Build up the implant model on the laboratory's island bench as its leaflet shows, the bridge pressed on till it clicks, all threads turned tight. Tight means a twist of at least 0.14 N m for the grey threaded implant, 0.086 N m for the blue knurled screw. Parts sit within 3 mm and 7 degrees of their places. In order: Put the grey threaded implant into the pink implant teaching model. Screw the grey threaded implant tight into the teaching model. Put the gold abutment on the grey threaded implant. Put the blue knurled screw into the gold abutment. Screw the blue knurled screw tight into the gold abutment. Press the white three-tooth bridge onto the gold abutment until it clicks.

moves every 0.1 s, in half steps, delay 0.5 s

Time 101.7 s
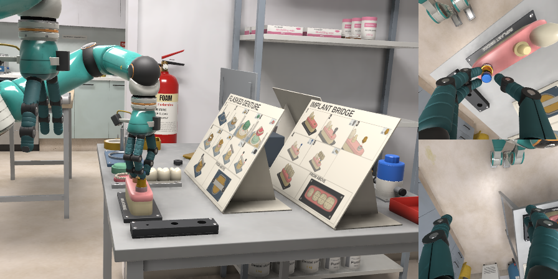C511 R437542439499600500491500600126t500425646i512574647m488574647e422506368 L465577525500600500519500598021t500519646i512482647m488481647e422515587

hold
Lt500495500i500505500m500505500
hold
Lt500495500i500505500m500505500
Lt500495500i500505500m500505500
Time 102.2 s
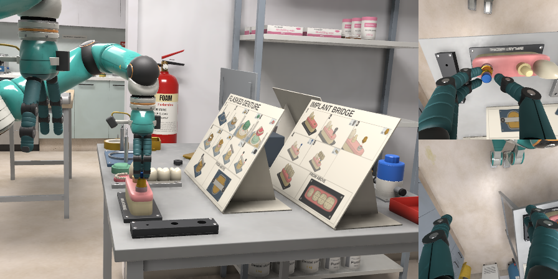C511 R437542439499600500491500600126t500425646i512574647m488574647e422506368 L465577526500600500484500599021t500519646i512482647m488481647e421514587

Lt500495500i500505500m500501500
Lt500497499i500502499m500503499
Lt500493496i500505497m500506497
Lt500488494i500509496m500511496
L502500500500516500500t500488494i500510496m500511496
L502500500500542500500t500488495e502500498
L504498500500570500500
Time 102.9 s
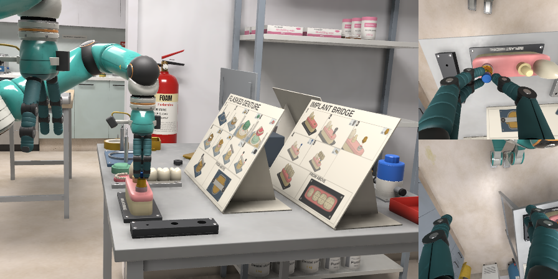C511 R437542439499600500491500600126t500425646i512574647m488574647e422506368 L465577526500600500484500599010t500513646i512487647m488485647e421514587

L504498500500592500500
L504500500500604500500
L504500498500608500500e508510499
L504500498500608500500
L503500496500608500500
